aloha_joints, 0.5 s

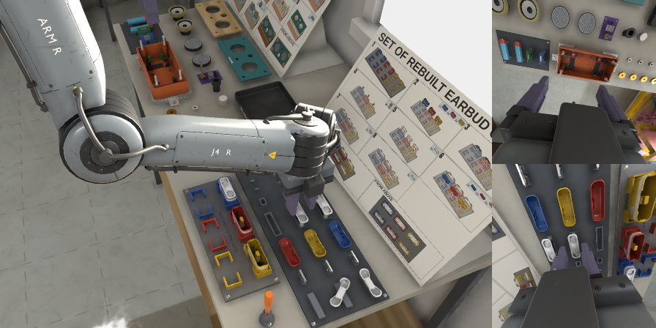R joints -1 17 0 77 -51 -68 138, 383 -318 812, 0 0 -100, -100 0 0, 29. L joints -33 -1 2 126 11 -93 -13, 240 270 945, 0 0 -100, 0 -100 0, 94. Torso joints 626. Base. Camera 87 -785 1552, 24 61 -75, 93 -36 0
[-0.582, -0.011, 0.033, 2.200, 0.189, -1.618, -0.222, 1.00, -0.012, 0.289, 0.008, 1.340, -0.888, -1.194, 2.416, 0.31, 0.626, 0.000, 0.000, 0.000]

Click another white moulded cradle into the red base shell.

[-0.582, -0.011, 0.033, 2.200, 0.189, -1.618, -0.222, 1.00, 0.000, 0.307, -0.046, 1.283, -0.813, -1.142, 2.382, 0.31, 0.626, 0.000, 0.000, 0.000]
